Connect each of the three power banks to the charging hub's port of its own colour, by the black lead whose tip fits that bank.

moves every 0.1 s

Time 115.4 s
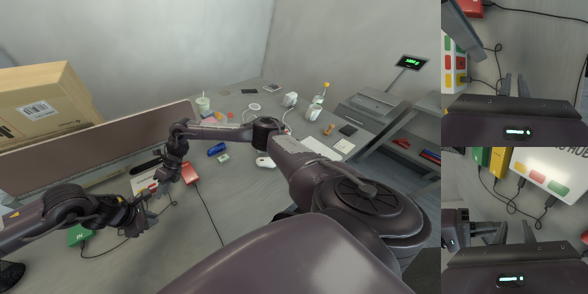C547 R442641315463574444527566570030e541575336 L443646292527595519553502415014e383555225

R483493487492493506500 L491505442496500504500
R492497493497496503500 L492506442496500505500
L492505442496500505503
L492505442497499505500
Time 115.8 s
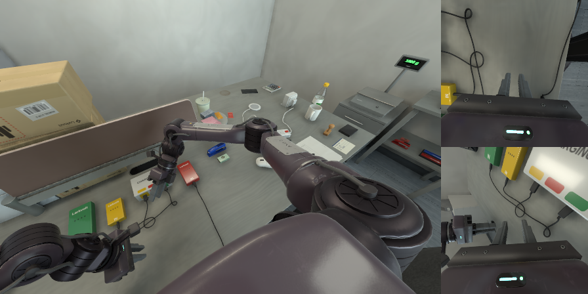C547 R439639313463570439520571568030e535576335 L439648267520597514553501415017e380555207

R502499500 L492506443497499505500
L491507443496500504500
L492509446496500504500
L494510457497499504500
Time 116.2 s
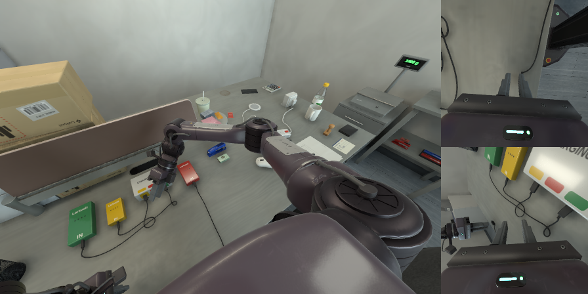C547 R439639313463570439521570568030e535576335 L435652243514599509554500416017e383555184

L496509471498499503500
L498505486
L500502496
hold
